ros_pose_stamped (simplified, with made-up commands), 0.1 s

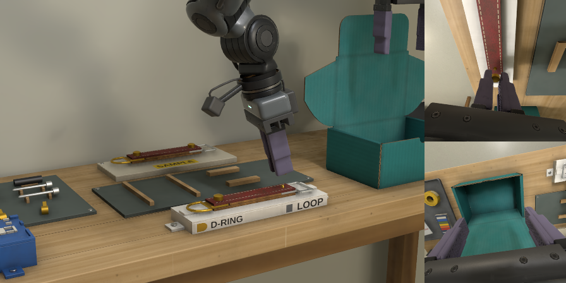R 252 20 237, 0 0 -100, 0 100 0, 94. L 232 301 64, -7 -25 -96, 96 -27 0, 14. Base. Camera -568 899 358, 83 -49 -25, -51 -86 0
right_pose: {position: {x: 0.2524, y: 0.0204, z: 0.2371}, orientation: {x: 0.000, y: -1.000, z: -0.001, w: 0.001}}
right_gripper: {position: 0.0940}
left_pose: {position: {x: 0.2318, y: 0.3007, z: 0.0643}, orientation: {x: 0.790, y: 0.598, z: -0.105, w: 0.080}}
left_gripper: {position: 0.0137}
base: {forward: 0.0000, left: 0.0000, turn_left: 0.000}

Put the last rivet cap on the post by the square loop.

right_pose: {position: {x: 0.2531, y: 0.0198, z: 0.2372}, orientation: {x: 0.000, y: -1.000, z: 0.000, w: 0.000}}
left_pose: {position: {x: 0.2310, y: 0.3000, z: 0.0553}, orientation: {x: 0.790, y: 0.598, z: -0.105, w: 0.079}}
left_gripper: {position: 0.0000}
base: {forward: 0.0001, left: 0.0000, turn_left: 0.000}
